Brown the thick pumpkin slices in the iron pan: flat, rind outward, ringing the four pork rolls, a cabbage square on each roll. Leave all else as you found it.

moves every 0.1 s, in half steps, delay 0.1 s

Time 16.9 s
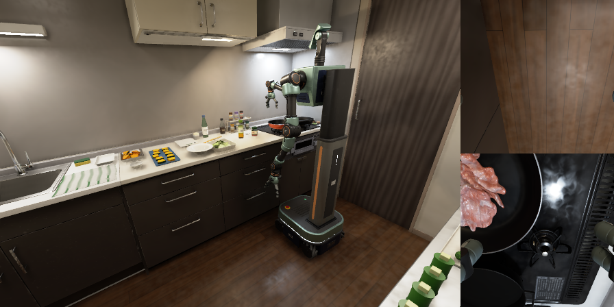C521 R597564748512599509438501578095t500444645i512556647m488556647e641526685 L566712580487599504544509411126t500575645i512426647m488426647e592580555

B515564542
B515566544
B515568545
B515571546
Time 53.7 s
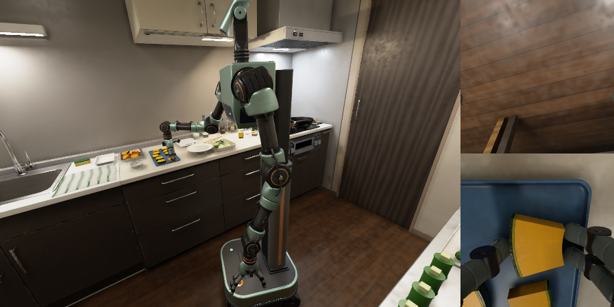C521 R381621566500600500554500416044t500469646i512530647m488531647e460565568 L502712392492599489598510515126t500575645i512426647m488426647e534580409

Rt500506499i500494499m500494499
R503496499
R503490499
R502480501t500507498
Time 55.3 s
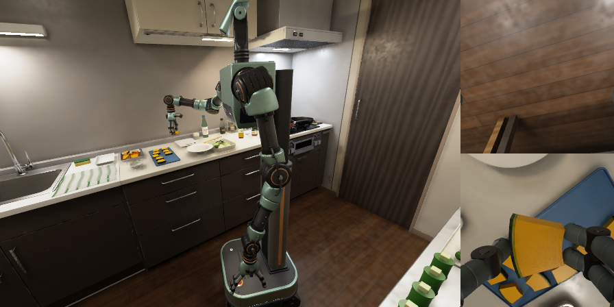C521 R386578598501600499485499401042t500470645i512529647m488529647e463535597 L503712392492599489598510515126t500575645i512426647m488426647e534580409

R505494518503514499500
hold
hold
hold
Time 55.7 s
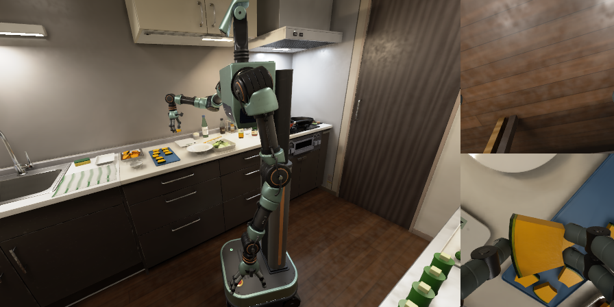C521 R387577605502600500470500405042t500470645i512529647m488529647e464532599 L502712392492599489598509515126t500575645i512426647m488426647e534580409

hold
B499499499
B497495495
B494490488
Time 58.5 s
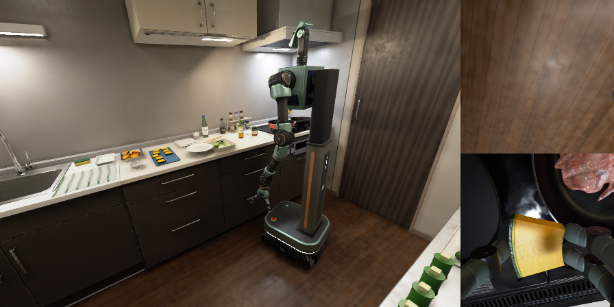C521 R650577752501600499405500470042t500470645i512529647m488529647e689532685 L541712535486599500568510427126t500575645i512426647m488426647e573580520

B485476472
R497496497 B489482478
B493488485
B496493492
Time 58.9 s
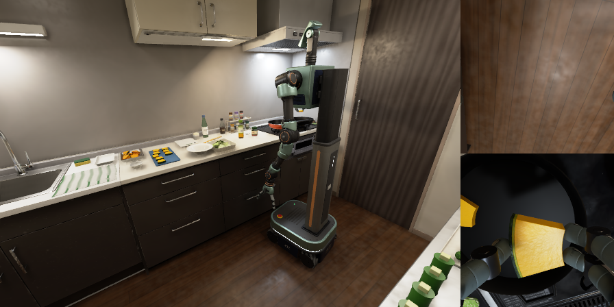C521 R680577751500600499402500479042t500470645i512529647m488529647e713532681 L552712546486599501561510422126t500575645i512426647m488426647e582580527

hold
hold
hold
hold
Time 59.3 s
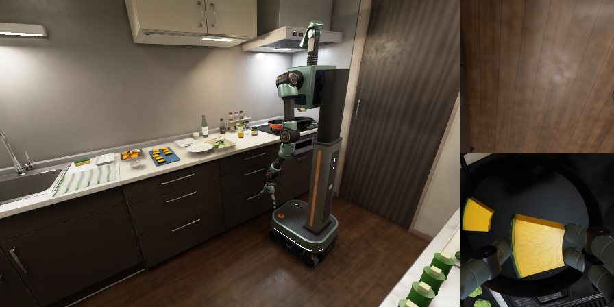C521 R684577751501600499402501480042t500470645i512529647m488529647e716532680 L553712547486599502560510421126t500575645i512426647m488426647e583580528

hold
hold
hold
hold
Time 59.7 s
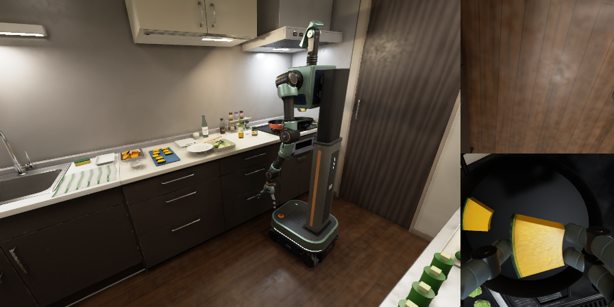C521 R684577751501600499402501480042t500470645i512529647m488529647e716532680 L553712547486599502560510421126t500575645i512426647m488426647e583580528

hold
R505502498501512498500
R512510499499526497500
R520518500498544495500
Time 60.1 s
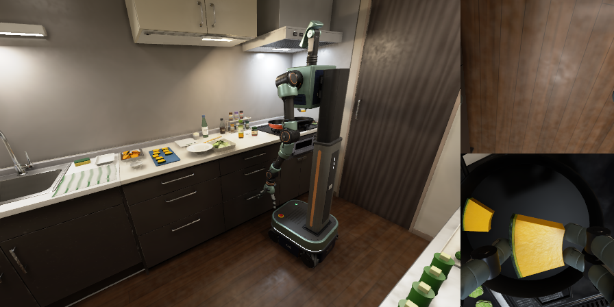C521 R685578751501600499401501484042t500470645i512529647m488529647e716532680 L553712547486599502560509421126t500575645i512426647m488426647e583580528

R528526502498560490500
R531532499497570488500
R533536495495572487500
R532536493498570486500
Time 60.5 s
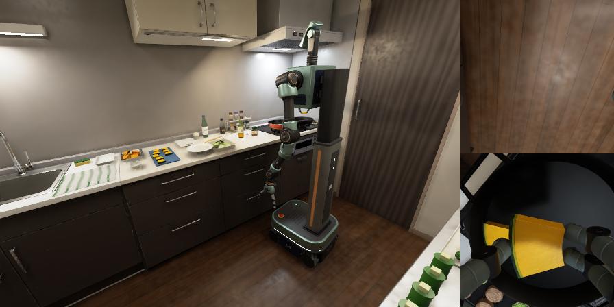C521 R691584752506600495404507525042t500470645i512529647m488529647e714535681 L553712547486599502560510421126t500575645i512426647m488426647e583580528

R528532491499564484500
R525528489498548486500
R518522489498530490500
R510510492498514495500
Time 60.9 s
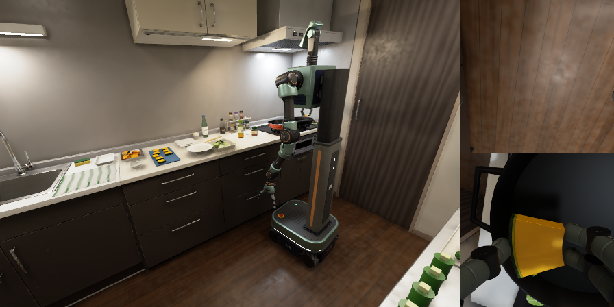C521 R697592750513598488426518565042t500470645i512529647m488529647e710539681 L553712547486599502560510421126t500575645i512426647m488426647e583580528

hold
hold
hold
hold
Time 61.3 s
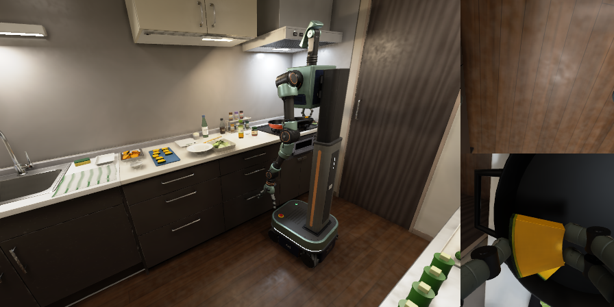C521 R698593750514598486431520570042t500470645i512529647m488529647e710539681 L553712547486599502560510421126t500575645i512426647m488426647e583580528

hold
hold
R502512495
R502526490500498500500
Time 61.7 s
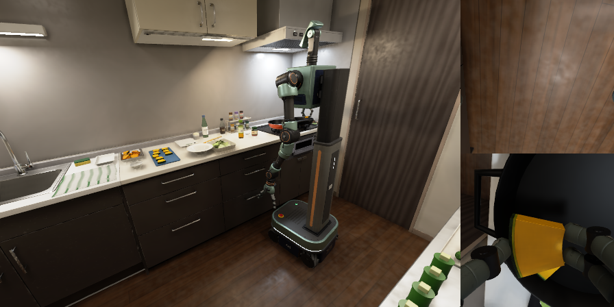C521 R698593750514598486431520570042t500470645i512529647m488529647e710539681 L553712547486599502560510421126t500575645i512426647m488426647e583580528

R503532488
R502534490502498501500
R501534492
R500532496
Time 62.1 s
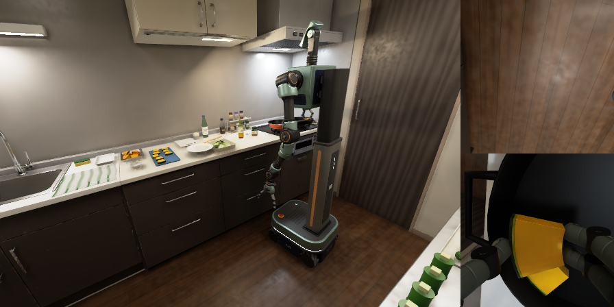C521 R699601748514598486430520569042t500470645i512529647m488529647e710542679 L553712547486599502560510421126t500575645i512426647m488426647e583580528

R499522497
R499510497t500505499i500496499m500496499
Rt500502500i500499500m500499500
Rt500499500i500501500m500501500
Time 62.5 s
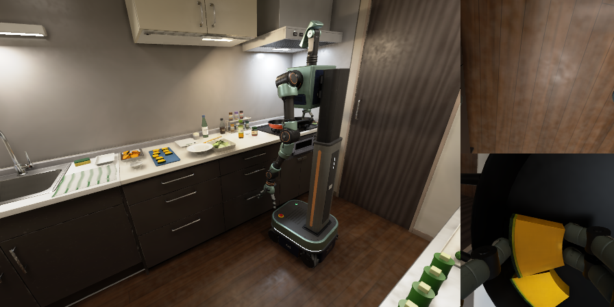C521 R699606748514598486430520569042t500470645i512529647m488529647e709544678 L553712547486599502560509421126t500575645i512426647m488426647e583580528

Rt500498500i500502500m500502500
R499498497t500497500i500503500m500503500
R499498497
hold
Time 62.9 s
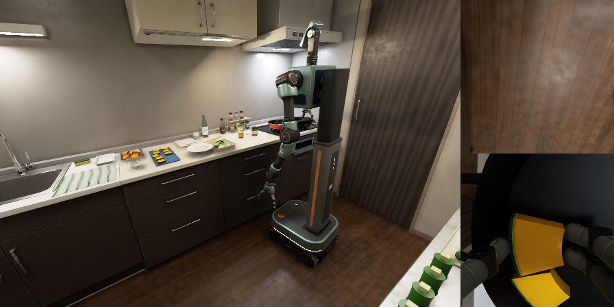C521 R699606748514598487430519569046t500468646i512531647m488531647e709544678 L553712547486599502560510421126t500575645i512426647m488426647e583580528

Ri500502500m500502500
R502498496498500499500i500502500m500502500
R502494496493500492500i500502500m500502500
R502492495489500486500t500501500i500501500m500501500
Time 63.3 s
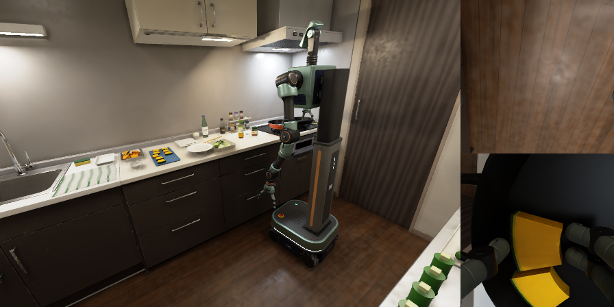C521 R699606748514598486430520569048t500467645i512532646m488532646e709544679 L553712547486599502560510421126t500575645i512426647m488426647e583580528

R504492495490500489500t500504500i500496500m500496500
R506494496493500492500t500506499i500494499m500494499
R509496495t500506499m500494499
R508498497i500496499
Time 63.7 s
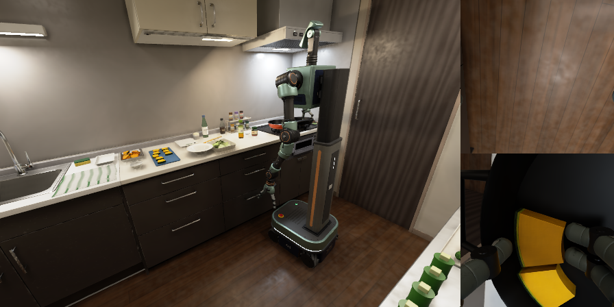C521 R700605747522595479432530567042t500471645i512530646m488530646e702545681 L553712547486599502560509421126t500575645i512426647m488426647e583580528

R507500499t500499501i500501501m500501501
R505500498t500502500i500498500m500499500
Rt500505499i500496500m500496500
hold
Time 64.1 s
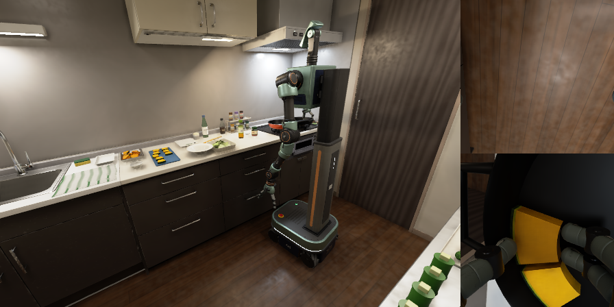C521 R702606747522595479432531567037t500474645i512528646m488528646e702545682 L553712547486599502560510421126t500575645i512426647m488426647e583580528

Rt500504499i500496499m500496499
Rt500496502i500499501m500500501
Rt500495502m500500501
hold
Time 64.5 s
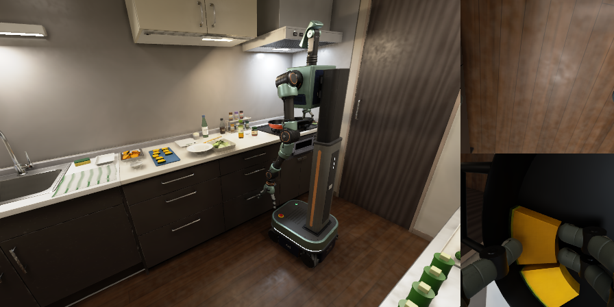C521 R702606748522595479432531567031t500478644i512526646m488525646e702545682 L553712547486599502560510421126t500575645i512426647m488426647e583580528

Rt500498500
R499494497i500498500
R498486499498500499500
R497474501
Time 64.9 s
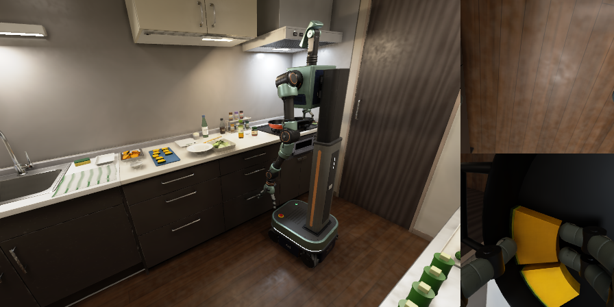C521 R702605747522595479432531567036t500474646i512527647m488526647e702545682 L553712547486599502560510421126t500575645i512426647m488426647e583580528

R496458500
R497446503504506502500t500497500i500503500m500503500
R498440510513524506500
R493438515521544507500t500494500i500506500m500506500
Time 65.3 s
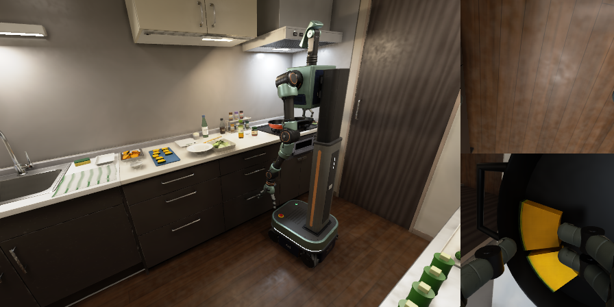C521 R701598748522595478433531568036t500473646i512526647m488526647e703542683 L553712547486599502560509421126t500575645i512426647m488426647e583580528

R482440516523562506500
R468444512522572505500t500495500i500505500m500505500
R455450508519574506500
R446460504515574505500 L498500499
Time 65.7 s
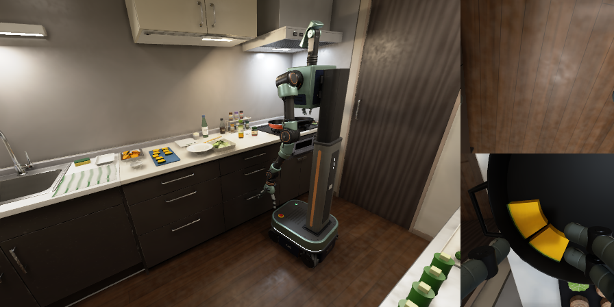C521 R697585752510599488467515593048t500467646i512531647m488532647e710536683 L553712547486599502560510421126t500575645i512426647m488426647e583580528

R442468502514574504500
R439478499512572503500
R437484498510572502500
R446488497507564503500
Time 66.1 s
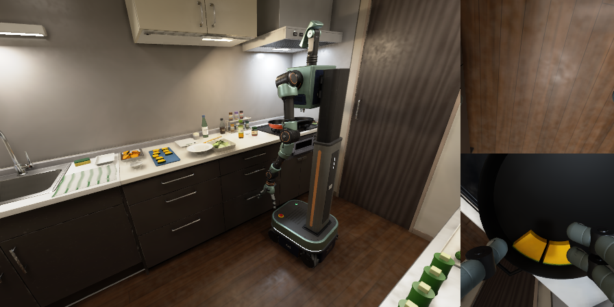C521 R684579753503600495521504598051t500465646i512533647m488533647e709536683 L553712547486599502560509421126t500575645i512426647m488426647e583580528

R461490498505548502500
R475494497504530502500
R490496498502514501500
hold
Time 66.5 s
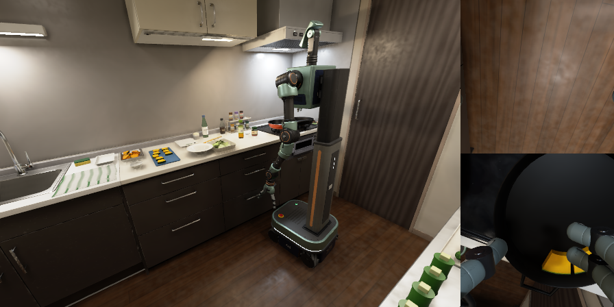C521 R675577754500600499556501583051t500465646i512533647m488533647e706539684 L553712547486599502560509421126t500575645i512426647m488426647e583580528

hold
hold
hold
B501501501
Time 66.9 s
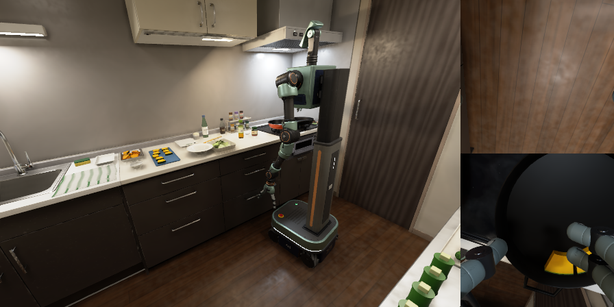C521 R675577754500600499557501582051t500465646i512533647m488533647e706539684 L553712547486599502560510421126t500575645i512426647m488426647e583580528

R500496496 B503504505
B506510513
B510517522
B514523529
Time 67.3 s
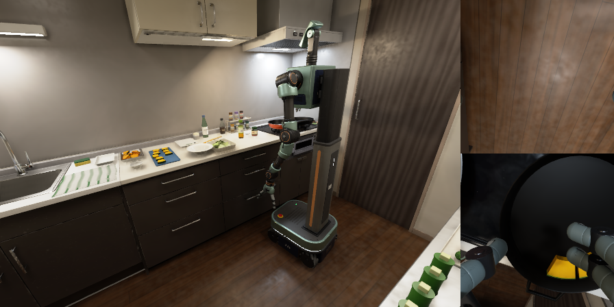C521 R670577754499600499555501583051t500465646i512533647m488533647e701539685 L551712545486599501562510422126t500575645i512426647m488426647e582580527

R491496496 B518529536
B521535544
B523539551
B525544557
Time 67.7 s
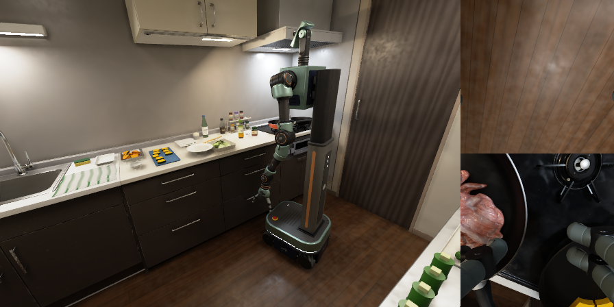C521 R635577754500600499546501589051t500465646i512533647m488533647e674539689 L540712534486599500570510429126t500575645i512426647m488426647e572580519

B527548562
B530553567
B531555570
B533559575
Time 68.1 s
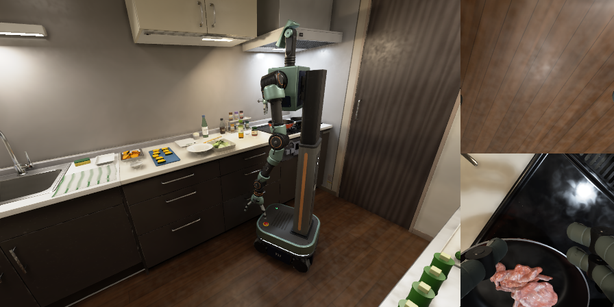C521 R577577746500600499529501596051t500465646i512533647m488533647e628539689 L525712512487599497582509443126t500575645i512426647m488426647e559580503

B533560576
B534562578
B534561577
B533560577
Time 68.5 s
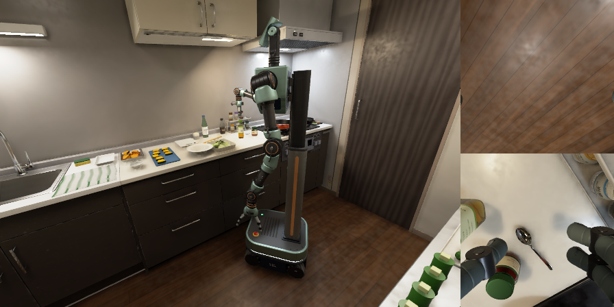C521 R507577720500600499505501600051t500465646i512533647m488533647e570539677 L512712480488599494593509464126t500575645i512426647m488426647e547580480

B533561578
B532558575
B531556571
B530553568
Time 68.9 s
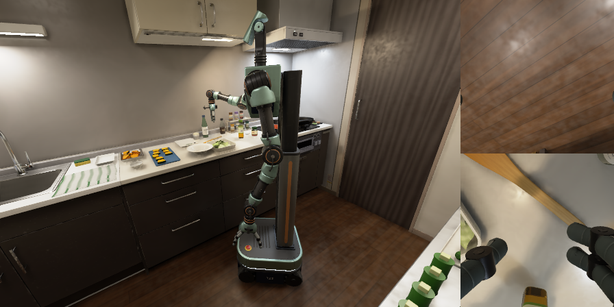C521 R445577679501600499482501598051t500465646i512533647m488533647e517539652 L507712447489599491599509487126t500575645i512426647m488426647e541580455

B528549563
B527547560
B524542553
B521536547
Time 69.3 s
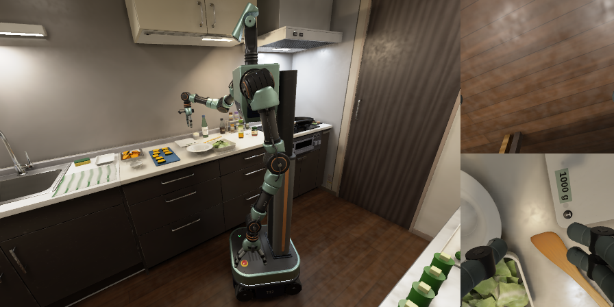C521 R403577633501600499462501593051t500465646i512533647m488533647e479538621 L509712418491599490599509507126t500575645i512426647m488426647e541580433

B518529539
B515524532
B512519525
B508513517
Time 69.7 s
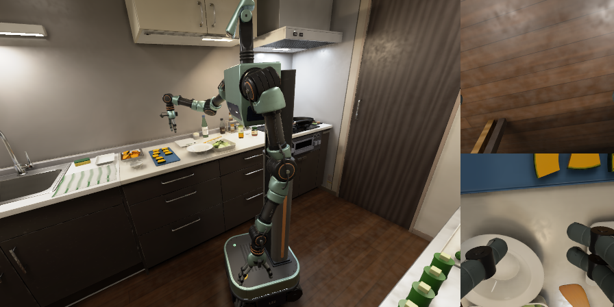C521 R381577600501600500451501587051t500465646i512533647m488533647e457538598 L513713400493599489598509519126t500575645i512426647m488426647e543580420

B504506508
hold
hold
hold
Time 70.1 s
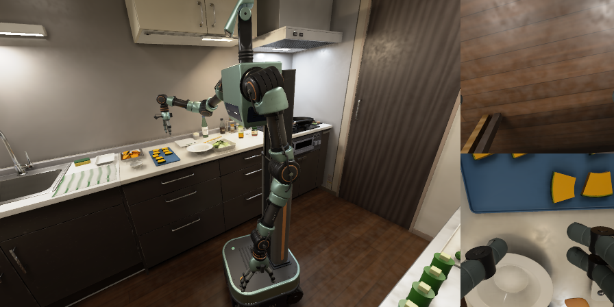C521 R376577592501600500448501586051t500465646i512533647m488533647e452539592 L514713396493599489597509522126t500575645i512426647m488426647e544580416

hold
hold
hold
hold
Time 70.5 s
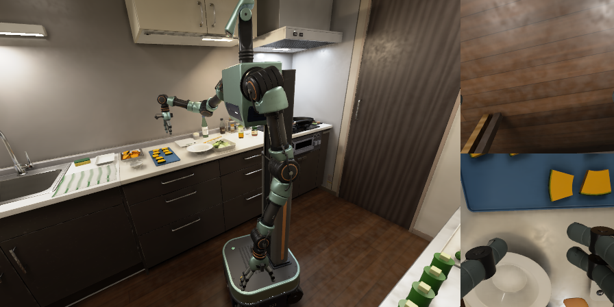C521 R376577593501600499448501586051t500465646i512533647m488533647e452539592 L514712396493599488597510522126t500575645i512426647m488426647e544580416

hold
hold
hold
hold
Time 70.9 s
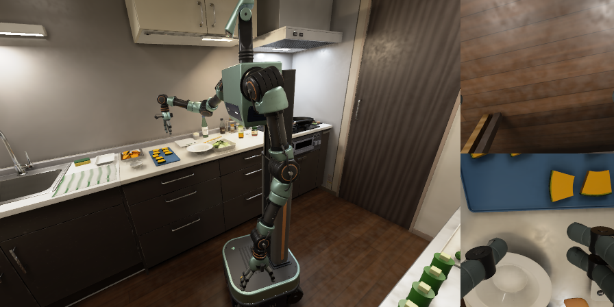C521 R376577593501600499448501586051t500465646i512533647m488533647e452539592 L514712396493599488597510522126t500575645i512426647m488426647e544580416

R495504482
R486516463499498502500
R474530436498498504500
R466540414498498504500
